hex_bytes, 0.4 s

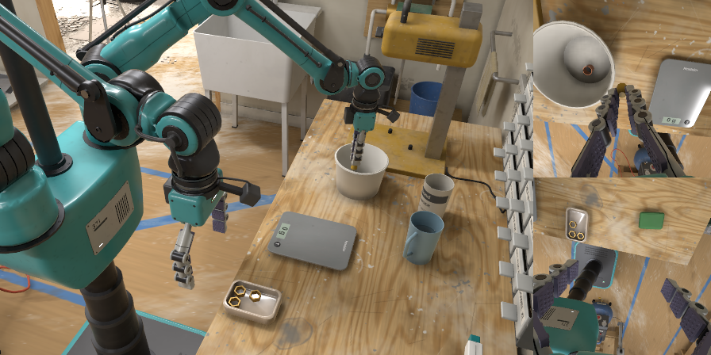R -99 592 527, 0 100 0, -33 0 -95, 116. L 254 792 1075, -1 100 -1, 2 -1 -100, 12. Camera 974, 0 63 78, 100 0 0

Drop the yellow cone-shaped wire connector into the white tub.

8007FC7FF800800800000A194F4A46800800800EC4
